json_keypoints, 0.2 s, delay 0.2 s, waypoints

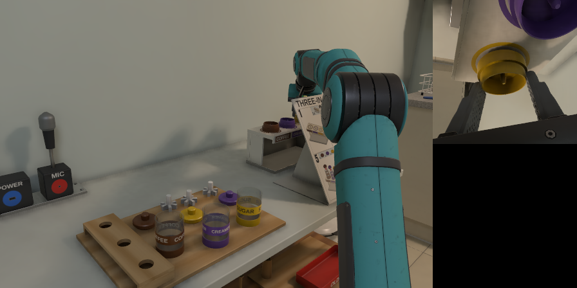R 524 -881 979, 18 -49 -85, 94 34 0, 50. Camera 114 316 1249, 52 -79 -31, -83 -56 2
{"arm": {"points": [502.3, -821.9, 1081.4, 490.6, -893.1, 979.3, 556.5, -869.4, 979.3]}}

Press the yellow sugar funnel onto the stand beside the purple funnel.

{"arm": {"points": [503.2, -826.7, 1055.8, 496.8, -896.2, 953.7, 553.2, -875.6, 953.8]}}
